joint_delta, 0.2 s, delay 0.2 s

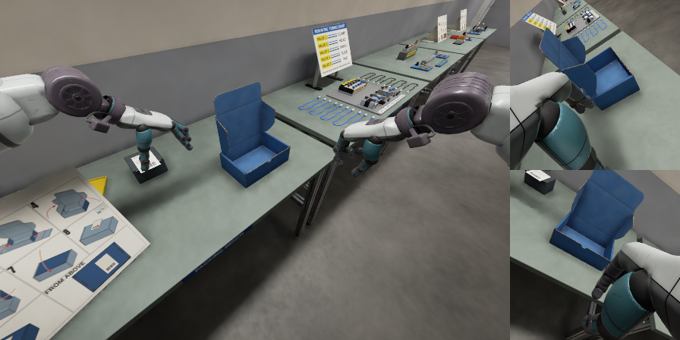R joints 110 76 -85 126 81 -56 15, 603 -268 210, -1 0 -100, 80 60 -1, 16, tips 21 33 153, 23 83 155, 9 55 93. L joints 123 71 -100 117 91 -50 1, 656 267 209, 1 0 -100, -71 70 -1, 119, tips 21 14 152, 29 -127 154, 6 -130 154. Torso joints 471. Base. Camera 202 0 585, 72 0 -70, 0 -100 0

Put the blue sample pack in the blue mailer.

R500500500500500500500499t500500500i500500500m500500499 L500500500500499500501500t500500500i500498500m500501500 B499520485
